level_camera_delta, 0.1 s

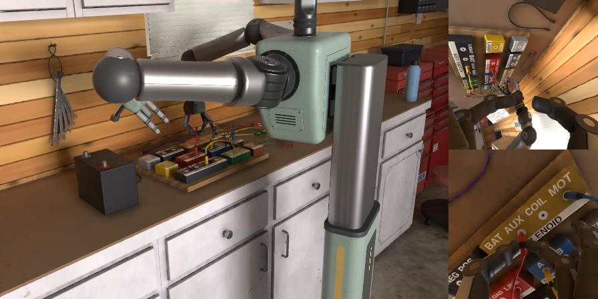R -127 558 1805, 5 100 2, 98 -6 17, 5, tips 0 -13 144, 23 77 145, 0 9 146, -23 78 145. L -289 368 1421, 0 64 77, -82 -44 36, 21, tips 0 20 128, 23 -102 129, 0 -18 130, -23 -102 129. Base. Camera 658, -1 33 94, 100 2 0

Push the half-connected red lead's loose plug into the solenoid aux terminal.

R500506500500500500495t500523488m500467479r500500500 L500500500500500500499t500500500i500500500m500500500r500500501 B500500500
